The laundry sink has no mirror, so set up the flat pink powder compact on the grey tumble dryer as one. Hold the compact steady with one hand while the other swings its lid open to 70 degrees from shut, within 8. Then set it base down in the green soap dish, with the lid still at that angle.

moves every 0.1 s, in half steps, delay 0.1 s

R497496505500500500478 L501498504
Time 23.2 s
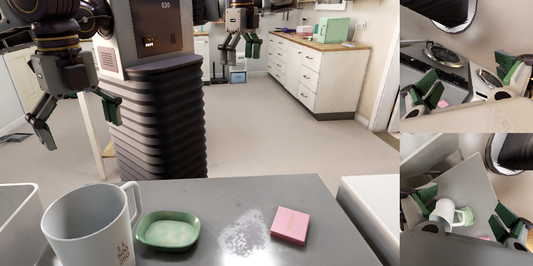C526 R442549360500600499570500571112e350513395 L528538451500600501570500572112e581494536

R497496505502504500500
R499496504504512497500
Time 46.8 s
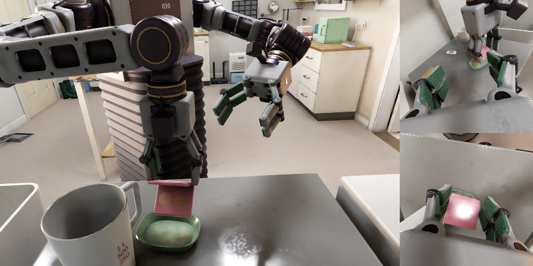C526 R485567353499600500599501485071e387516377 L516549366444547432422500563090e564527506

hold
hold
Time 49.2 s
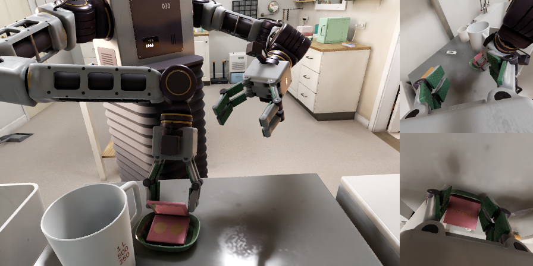C526 R482584352492588453599500484071e386522378 L516549366444547432422500563090e564527505

hold
hold
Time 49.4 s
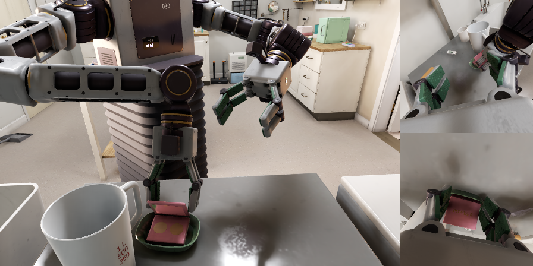C526 R482585352492588453599500484085e387522378 L516549366444547432422500563090e564527505

hold
hold
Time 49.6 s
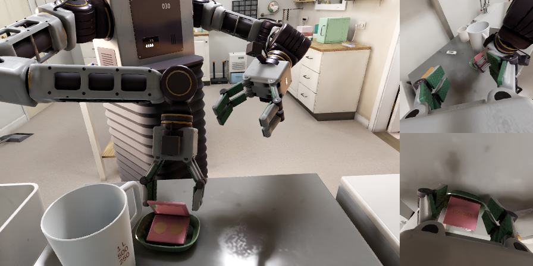C526 R482585352492588453599500484086e387522378 L516549366444547432422500563090e564527505

hold
R499488506
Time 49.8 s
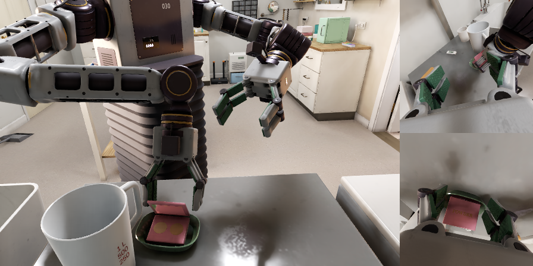C526 R482585352492588453599500484086e387522378 L516549366444547432422500563090e564527505

R501472514
R505448523
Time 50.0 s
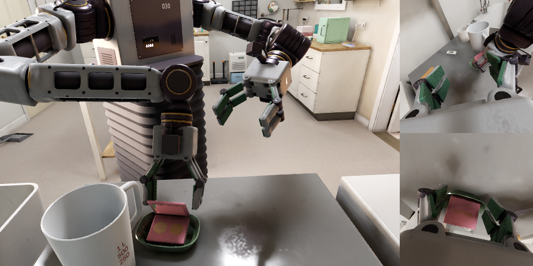C526 R483581354492588453599500484086e386521378 L516549366444547432422500563090e564527505

R506426529
R505414532
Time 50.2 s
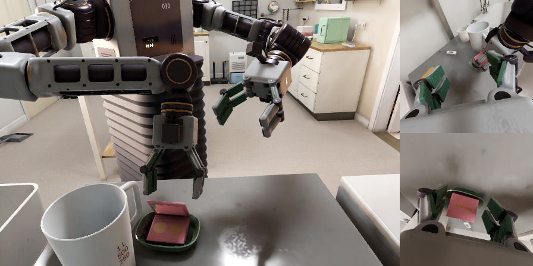C526 R483575356492588453599500484086e387520378 L516549366444547432422500563090e564527506

R504414530
R503428524
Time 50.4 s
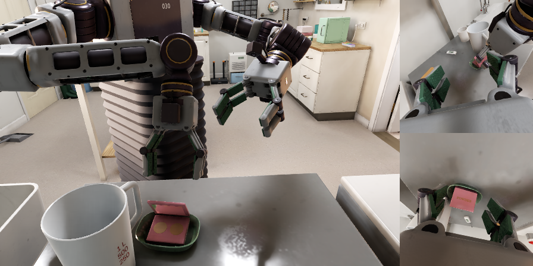C526 R484565360493588453599500484086e387517377 L517549366444547431422500563090e564527506

R503448516
R502468508
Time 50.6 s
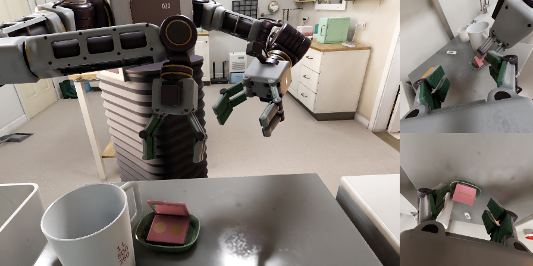C526 R484561361492588453599500484086e388516377 L516549366444547431422500563090e564527505

hold
hold
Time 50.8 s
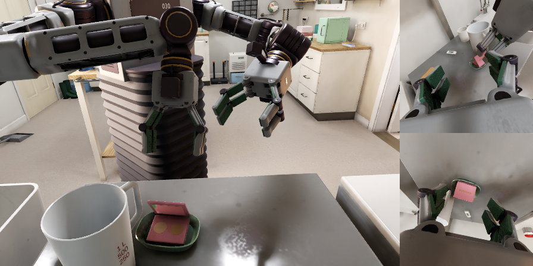C526 R484559361492588453599500484086e388516377 L516549366444547432422500563090e564527505

hold
hold
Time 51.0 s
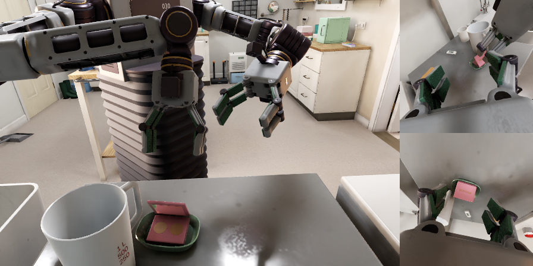C526 R484560361492588453599500484086e388516377 L516549366444547432422500563090e564527505

hold
hold
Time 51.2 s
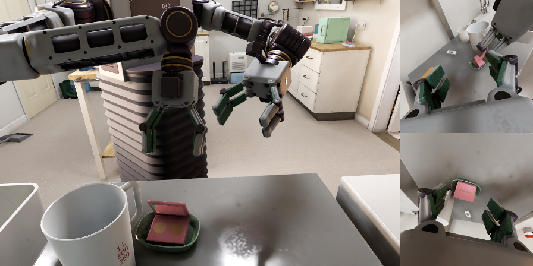C526 R484560361492588453599500484086e388516377 L516549366444547432422500563090e564527505

hold
hold
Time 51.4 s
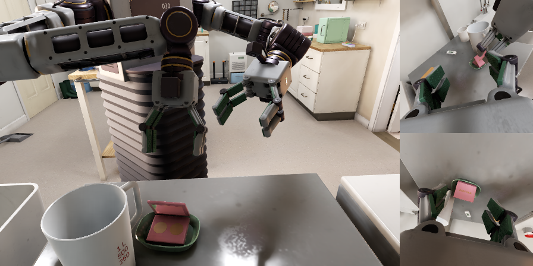C526 R484560361492588453599500484086e388516377 L516549366444547432422500563090e564527505

hold
hold
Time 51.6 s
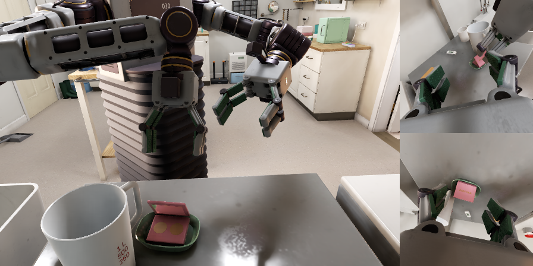C526 R484560361492588453599500484086e388516377 L516549366444547432422500563090e564527505

hold
hold
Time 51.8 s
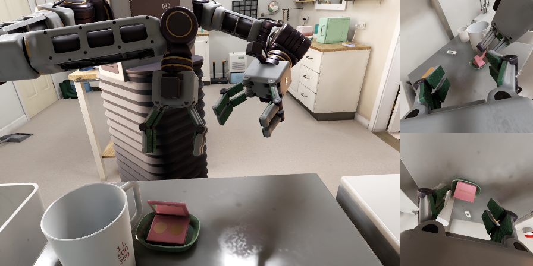C526 R484560361492588453599500484086e388516377 L516549366444547432422500563090e564527505

hold
hold
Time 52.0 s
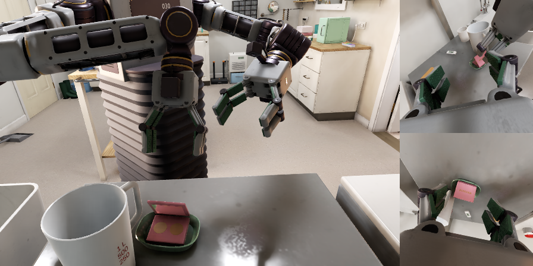C526 R484560361492588453599500484086e388516377 L516549366444547432422500563090e564527505

hold
hold
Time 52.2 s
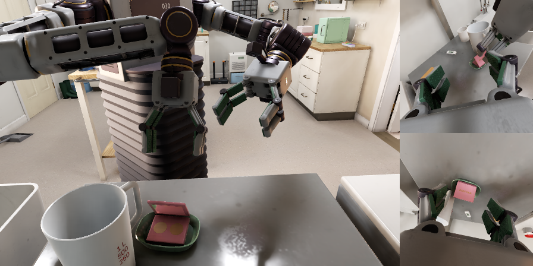C526 R484560361492588453599500484086e388516377 L516549366444547432422500563090e564527505

done
